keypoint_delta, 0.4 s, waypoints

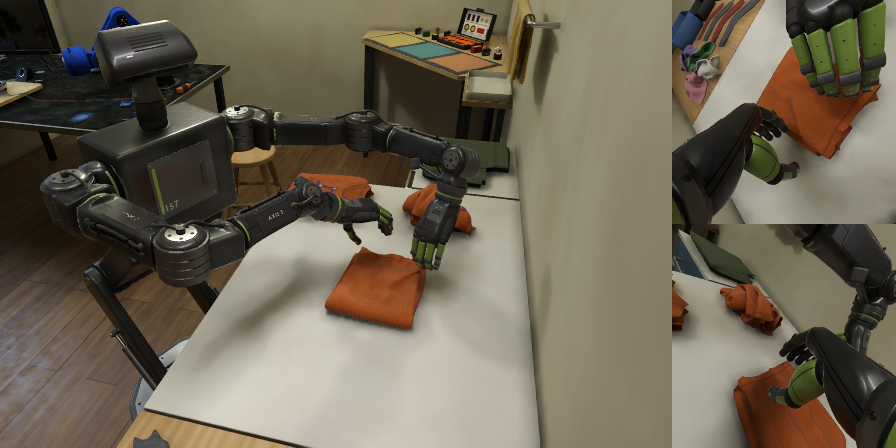R 68 682 970, 30 94 16, 87 -34 36, 50, tips 15 14 124, 21 79 126, 4 79 125, -13 80 121, -27 82 110. L 202 693 903, 13 98 16, 65 -20 73, 50, tips 15 -14 124, 21 -79 126, 4 -79 126, -13 -80 121, -27 -82 110. Base. Camera 776, -1 56 83, 100 2 0

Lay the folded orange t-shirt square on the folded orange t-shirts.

R470491473459500492484521433t500500500r500499500l500500500 L493497456488504501486498490t500500500m500500500r500500500l500500500 B500500500
